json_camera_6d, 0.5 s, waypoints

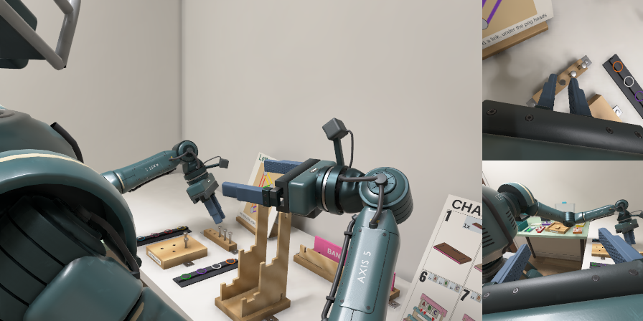R 18 26 658, -83 -10 56, 56 -28 78, 110. L -63 162 1179, 45 88 12, -21 24 -95, 20. Base. Camera 530, 3 -97 -25
{"right": {"position": [0.018, 0.026, 0.658], "rotation": [-0.076, -0.955, -0.287, 0.559, -0.279, 0.781], "gripper": 0.110}, "left": {"position": [-0.063, 0.162, 1.179], "rotation": [0.865, -0.406, -0.295, -0.212, 0.236, -0.948], "gripper": 0.020}, "base": [0.000, 0.000, 0.000]}

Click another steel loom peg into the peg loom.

{"right": {"position": [0.018, 0.026, 0.658], "rotation": [-0.076, -0.955, -0.286, 0.559, -0.278, 0.781], "gripper": 0.110}, "left": {"position": [-0.064, 0.185, 1.183], "rotation": [0.865, -0.404, -0.297, -0.216, 0.234, -0.948], "gripper": 0.020}, "base": [0.000, 0.000, 0.000]}
